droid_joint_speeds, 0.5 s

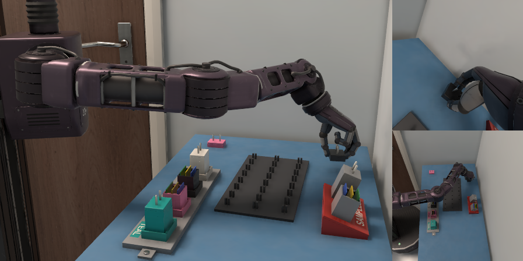R joints 86 19 -86 57 54 -69 60, 693 -115 47, 0 0 -100, 96 -27 0, 28, tips 13 19 104, 20 59 105, 5 59 106, -8 34 51, -17 34 46. Torso joints 500. Base. Camera 265 -1029 400, 11 95 -29, 99 -12 -2

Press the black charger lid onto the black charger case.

[0.11, 0.60, -0.15, 1.23, -0.01, -0.27, 0.50, 0.84, 0.000, 0.000, 0.000, 0.000, 0.000, 0.000, 0.000, 0.000, 0.000, 0.000, 0.000, -0.003, -0.001, 0.000, -0.004, 0.000, 0.000, 0.000, 0.000]
